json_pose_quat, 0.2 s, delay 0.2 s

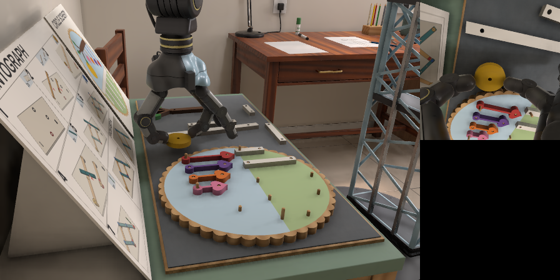R 715 173 800, -2 -1 -100, -98 -17 2, 43, tips 0 -35 158, 30 114 166, 0 31 160, -30 108 169. Camera 882 869 1123, -29 -86 -42, -95 31 2
{"arm": {"position": [0.715, 0.173, 0.800], "rotation": [0.009, 0.766, -0.642, -0.002], "gripper": 0.043, "thumb": [0.000, -0.035, 0.158], "index": [0.030, 0.114, 0.166], "middle": [0.000, 0.031, 0.160], "ring": [-0.030, 0.108, 0.169]}}

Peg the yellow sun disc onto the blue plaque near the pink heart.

{"arm": {"position": [0.713, 0.182, 0.827], "rotation": [-0.009, 0.766, -0.642, 0.009], "gripper": 0.028, "thumb": [0.000, -0.032, 0.158], "index": [0.030, 0.112, 0.167], "middle": [0.000, 0.027, 0.159]}}
